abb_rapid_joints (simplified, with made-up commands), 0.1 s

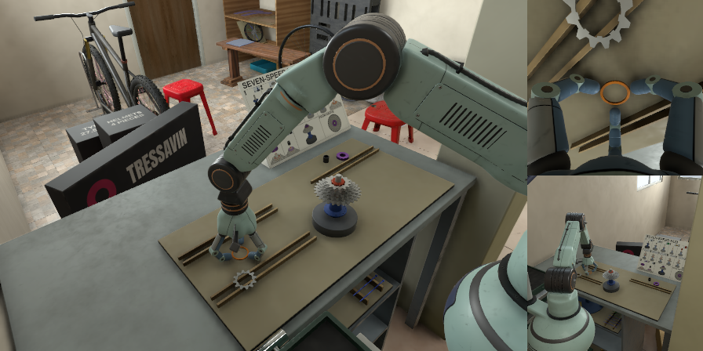R joints -26 54 84 -3 38 6, 510 261 833, 0 0 -100, 92 38 0, 48, tips 0 -32 133, 28 15 132, -27 16 133. Torso joints 319. Base. Camera -4 570 1490, 65 -50 -58, -63 -77 -4
MoveAbsJ [-26.5,54.0,84.5,-2.6,37.7,5.9], v10, fine, tool0;
g_MoveTo 47.6;
Set_thumb [0.0,-32.1,132.9];
Set_index [27.7,15.4,132.3];
Set_middle [-27.5,15.6,132.6];
Set_torso [318.7];
Set_base [0.0,0.0,0.0];

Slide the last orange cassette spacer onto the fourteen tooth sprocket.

MoveAbsJ [-26.5,54.3,84.4,-2.7,37.4,5.9], v30, fine, tool0;
g_MoveTo 48.1;
Set_thumb [0.0,-32.1,132.8];
Set_index [28.0,15.5,132.4];
Set_middle [-27.9,15.7,132.5];
